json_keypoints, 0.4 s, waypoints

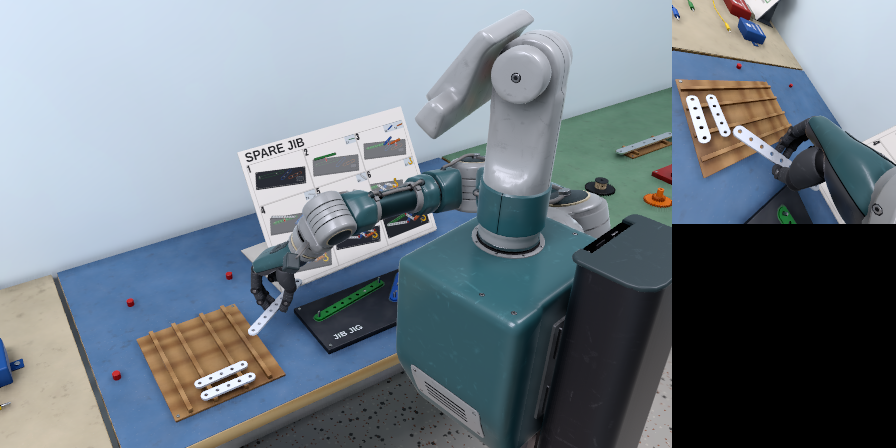R 482 41 887, 1 0 -100, 90 43 1, 15, tips 15 32 125, 24 62 125, 6 61 125, -10 41 59, -22 41 54. Base. Camera -286 535 1615, 65 -54 -53, -65 -76 -2
{"arm": {"points": [481.0, 40.7, 1007.0, 466.0, 33.5, 886.9, 497.2, 48.4, 887.1], "thumb": [15.2, 32.1, 124.6], "index": [23.7, 61.8, 125.0], "middle": [6.4, 61.4, 125.3], "ring": [-9.8, 41.1, 59.2], "little": [-21.6, 40.6, 53.6]}, "base": [0.0, 0.0, 0.000]}

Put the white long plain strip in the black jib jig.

{"arm": {"points": [457.5, -54.4, 1006.1, 448.0, -54.9, 886.0, 468.0, -54.9, 886.1], "thumb": [15.9, 37.8, 122.8], "index": [23.1, 59.4, 124.4], "middle": [6.0, 59.1, 124.2], "ring": [-9.9, 40.7, 59.3], "little": [-21.1, 40.0, 54.1]}, "base": [0.1, -0.1, 0.000]}
